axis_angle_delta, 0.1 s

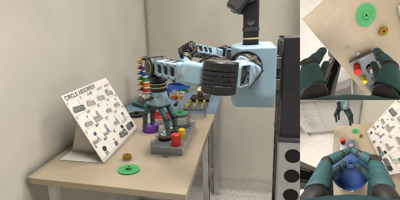R 365 -62 258, 9 83 -55, 99 -11 -1, 0, tips 18 -5 130, 19 8 130, -19 17 131, -19 -16 132. L 362 299 150, 0 -1 -100, 86 -52 0, 105, tips 19 60 131, 19 -61 131, -19 -60 131, -19 60 131. Base. Camera 69 1327 506, 29 -93 -23, -96 -29 -5

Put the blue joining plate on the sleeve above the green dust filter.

right position: -0.1 0.1 -0.6; rotation: -0.88 0.43 -0.20 0.1; thumb: 0.0 0.2 -0.1; index: 0.0 -0.3 -0.2; middle: 0.0 -0.6 -0.1; ring: 0.0 0.6 -0.2
left position: 0.0 0.0 0.0; gripper: 10.4; thumb: 0.0 0.0 0.0; index: 0.0 0.0 0.0; middle: 0.0 0.0 0.0; ring: 0.0 0.0 0.0
base: 0.0 0.0 0.0
